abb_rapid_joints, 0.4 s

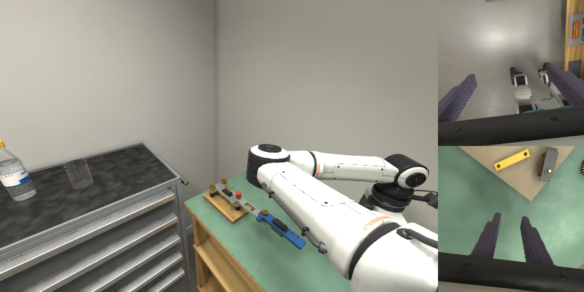R joints 84 19 97 114 97 88 19, 146 -589 80, 0 0 -100, -45 89 0, 36. L joints 125 39 -99 102 -60 98 -117, 412 163 317, -1 0 -100, 0 -100 0, 128. Torso joints 409. Base. Head -40 25. Camera 144 -59 560, 69 -58 -43, -64 -77 0
T_ROB_R: MoveAbsJ [84.1,18.6,96.5,114.4,96.9,88.3,19.5], vmax, fine, tool0;
T_ROB_R: g_MoveTo 35.9;
T_ROB_L: MoveAbsJ [125.1,38.6,-98.7,101.7,-60.5,97.8,-116.9], vmax, fine, tool0;
T_ROB_L: g_MoveTo 128.0;
Set_torso [408.5];
Set_base [0.0,0.0,0.0];
Set_head [-39.9,25.1];

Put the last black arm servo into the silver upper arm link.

T_ROB_R: MoveAbsJ [84.1,18.5,96.5,114.4,96.9,88.3,19.7], vmax, fine, tool0;
T_ROB_L: MoveAbsJ [124.9,38.5,-98.8,101.4,-60.6,97.8,-117.1], vmax, fine, tool0;
Set_base [-90.1,0.0,-0.1];
Set_head [-39.8,25.1];
